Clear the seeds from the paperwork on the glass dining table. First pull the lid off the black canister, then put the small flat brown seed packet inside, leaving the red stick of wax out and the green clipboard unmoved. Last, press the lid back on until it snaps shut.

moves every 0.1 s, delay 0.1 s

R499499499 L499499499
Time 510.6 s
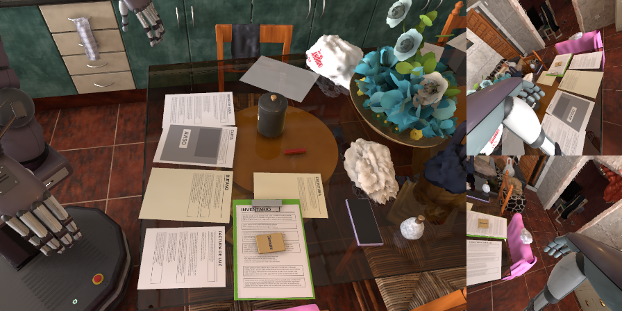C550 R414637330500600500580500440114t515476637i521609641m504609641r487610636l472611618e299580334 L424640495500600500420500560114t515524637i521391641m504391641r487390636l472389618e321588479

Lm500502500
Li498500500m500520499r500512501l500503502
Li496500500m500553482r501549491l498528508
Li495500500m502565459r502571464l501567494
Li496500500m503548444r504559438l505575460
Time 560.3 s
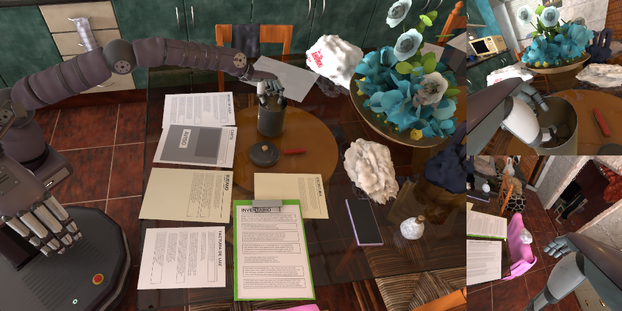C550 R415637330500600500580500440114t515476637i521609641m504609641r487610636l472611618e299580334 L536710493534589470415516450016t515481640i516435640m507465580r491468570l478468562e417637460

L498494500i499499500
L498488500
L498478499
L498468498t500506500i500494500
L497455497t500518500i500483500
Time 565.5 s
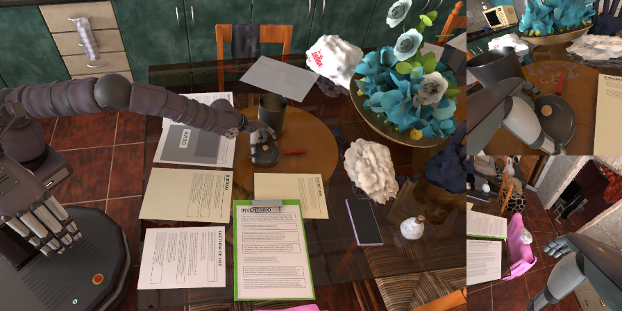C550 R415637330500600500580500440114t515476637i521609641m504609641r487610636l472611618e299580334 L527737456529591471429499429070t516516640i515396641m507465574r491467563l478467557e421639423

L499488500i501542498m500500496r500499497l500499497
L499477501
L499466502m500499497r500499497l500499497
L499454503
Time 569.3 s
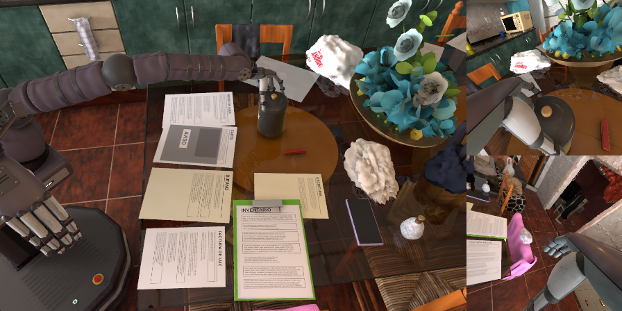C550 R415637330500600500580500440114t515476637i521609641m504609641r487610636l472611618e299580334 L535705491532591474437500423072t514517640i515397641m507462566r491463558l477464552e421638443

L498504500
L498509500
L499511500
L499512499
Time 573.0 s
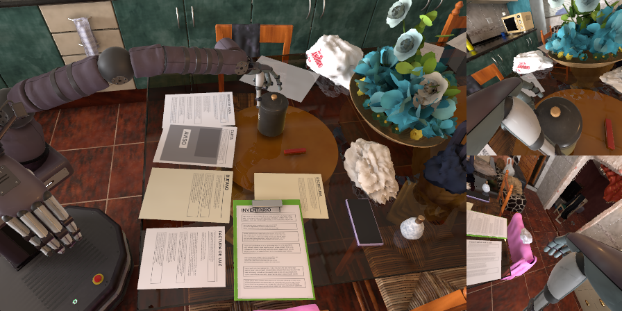C550 R415637330500600500580500440114t515476637i521609641m504609641r487610636l472611618e299580334 L531701495532591474437500423082t515525637i516391641m507465579r491468570l478468562e419633444

L462460495
L455461490
L451463486
L450465486
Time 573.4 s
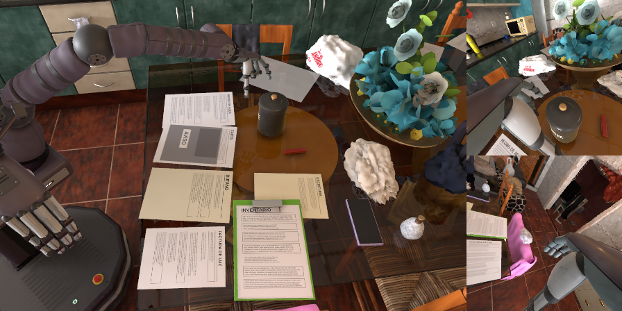C550 R415637330500600500580500440114t515476637i521609641m504609641r487610636l472611618e299580334 L518687493532591474437500423082t515525637i516391641m507465579r491468570l478468562e411615440

L453469486500500501500
L463475490
L474483492
L485490496
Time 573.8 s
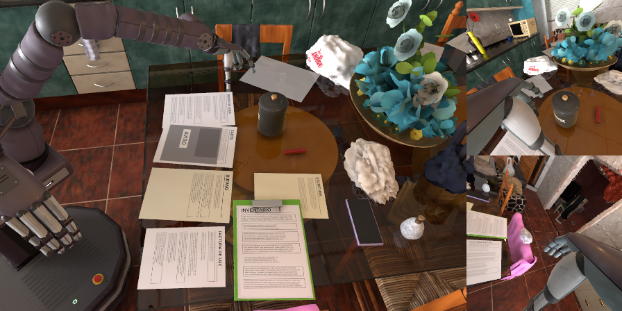C550 R414637330500600500580500440114t515476637i521609641m504609641r487610636l472611618e299580334 L504678489532591474437500423082t515525637i516391641m507465579r491468570l478468562e397599436

hold
hold
hold
hold
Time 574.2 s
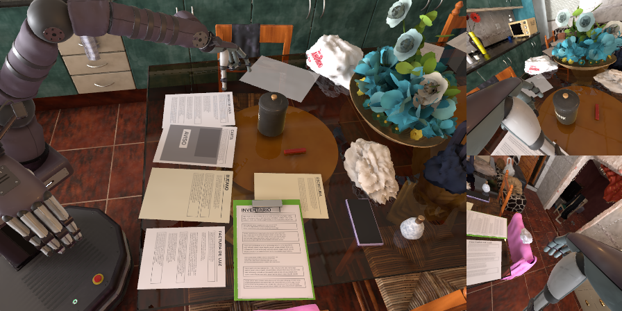C550 R415637330500600500580500440114t515476637i521609641m504609641r487610636l472611618e299581334 L501676488532591474437500423082t515525637i516391641m507465579r491468570l478468562e394596435

hold
hold
hold
hold
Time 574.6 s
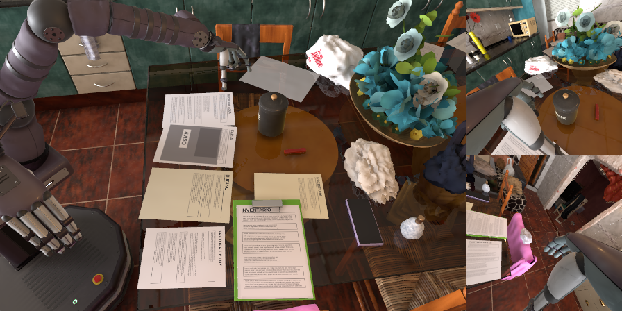C550 R415637330500600500580500440114t515476637i521609641m504609641r487610636l472611618e299580334 L501676488531591474437500423082t515525637i516391641m507465579r491468570l478468562e394596435

hold
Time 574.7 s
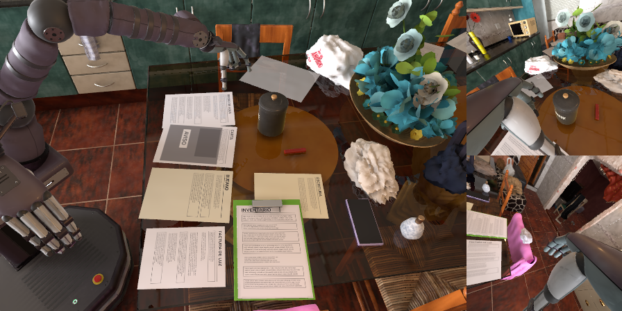C550 R415637330500600500580500440114t515476637i521609641m504609641r487610636l472611618e299580334 L501676488531591474437500423082t515525637i516391641m507465579r491468570l478468562e394596435

hold
hold
hold
hold
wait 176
done
